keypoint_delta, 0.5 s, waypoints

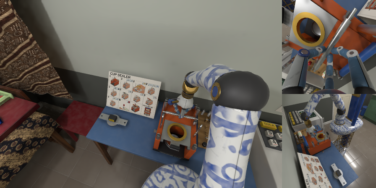R 238 622 426, -2 99 -10, 29 10 95, 14, tips 0 -18 146, 11 9 143, -10 9 144. Base. Camera 1605, 0 72 69, 100 0 0

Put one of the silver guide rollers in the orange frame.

R501508499503502515495499489t500509496i497496498m503495498 B500500500
